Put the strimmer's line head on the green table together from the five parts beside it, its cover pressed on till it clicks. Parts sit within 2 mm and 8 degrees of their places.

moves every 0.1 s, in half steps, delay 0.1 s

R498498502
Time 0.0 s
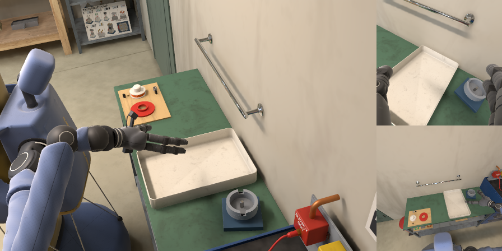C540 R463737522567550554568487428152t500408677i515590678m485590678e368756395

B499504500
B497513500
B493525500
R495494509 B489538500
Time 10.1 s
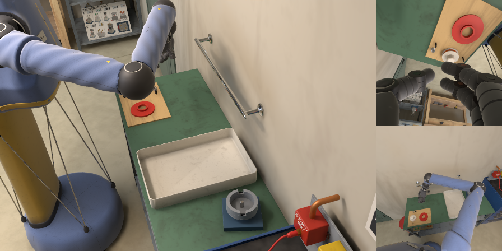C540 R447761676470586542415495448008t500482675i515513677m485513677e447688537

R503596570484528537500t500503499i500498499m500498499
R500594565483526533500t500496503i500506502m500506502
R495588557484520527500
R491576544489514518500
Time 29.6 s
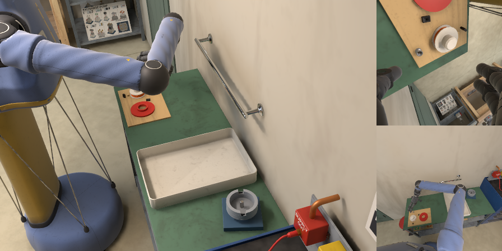C540 R435783699457583535413451509121t500426677i515569678m485570678e453703562

R493514495477534508500t500508500i500487500m500487500
R493514497479536505500t500509500i500488500m500488500e501504506
R491512497479536505500t500509500i500488500m500488500e505480505
R491512495479536505500t500509500i500488495m500488497e507468505
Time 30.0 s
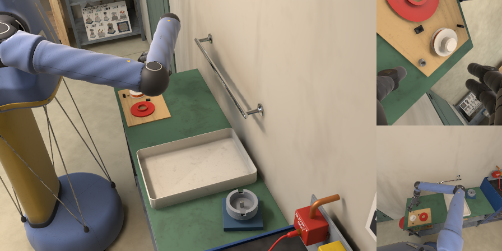C540 R434786698461586533420451535100t500433677i515556678m485557678e453705563

R491512495479536505500t500509500i500488491m500488492e506480509
R491516495480536503500t500509500i500487484m500487486
R491514495480536503500t500509500i500488487m500488486
R491514495480536503500t500511495i500489492m500489490e504490510
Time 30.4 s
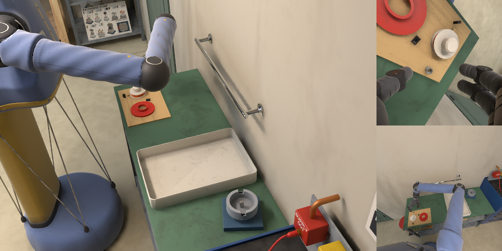C540 R433790697467590529437456564069t500446677i515537665m485538667e454702565

R491514497483536505500t500512489i500490497m500490495e506472509
R491512497482538503500t500512485i500494499m500491498e506476509
R491514495482538503500t500513487i500495500m500495500
R491514495482538503500t500510492i500497500m500497500
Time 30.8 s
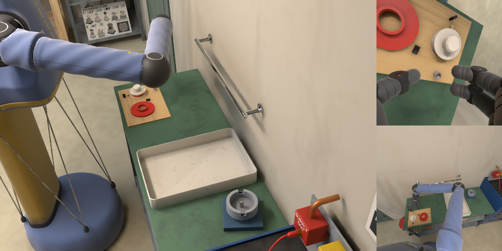C540 R431793695472593525458465584042t500462664i515526660m485526660e455698567

R491512495484538502500t500507497e502500510
R491514497484538501500t500505499m500499500e506472513
R491514497484538501500t500505500e506470515
R493512495484540501500t500504500
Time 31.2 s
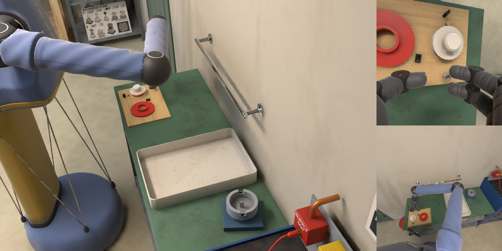C540 R430796694476595522481473594031t500470658i515524660m485524660e455697569

R491514495486540502500
R491516495486540500500
R491516495486540500500
R490514498488540500500e500508514
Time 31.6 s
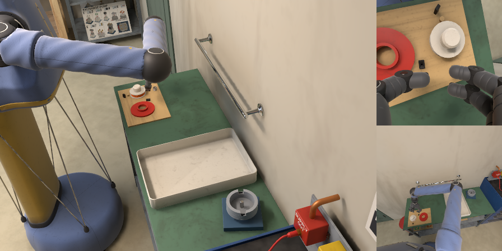C540 R429800693482597518513484598027t500474658i515524660m485524660e455698572

R491512497488540498500e505478521
R493512495488540498500e507464521
R491514495488540498500e505482517
R491514495490540498500e500508514
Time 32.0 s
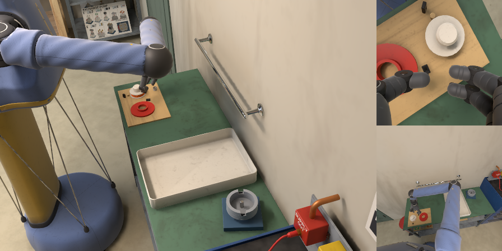C540 R428803691487598514541492591027t500474658i515524660m485524660e456693577

R491514495490540498500e500514512
R491514495491540497500e503488518
R491514495491540497500e504472528
R491512497491540495500e504480526
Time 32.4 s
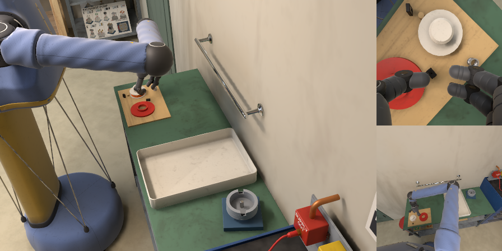C540 R427806690493599510565497576027t500474658i515524660m485524660e457692581

R491516497491540495500e501502522
R493514495493540495500e499512518
R493512495493536497500
R493508497495524497500
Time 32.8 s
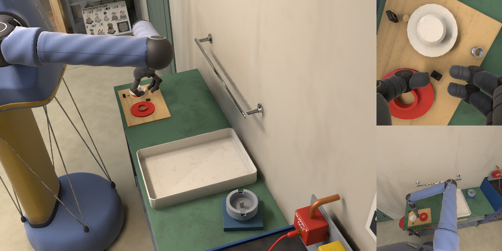C540 R426809689498600507584498554027t500474658i515524660m485524660e457693585

R496502501498512498500
R496498503
hold
hold
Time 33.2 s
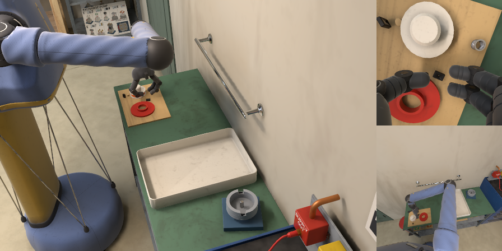C540 R425810689499600505588498547027t500474658i515524660m485524660e457693586

R500506502
R500516502
R500524500
R498522502
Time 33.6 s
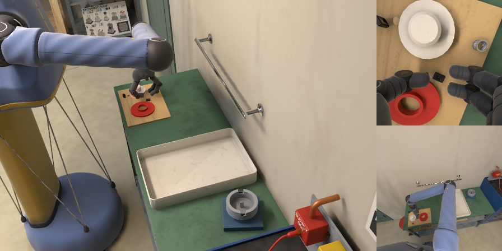C540 R425813689499600505588498547027t500474658i515524660m485524660e457695586

R498520502
R498520502
R498514500
R498506500
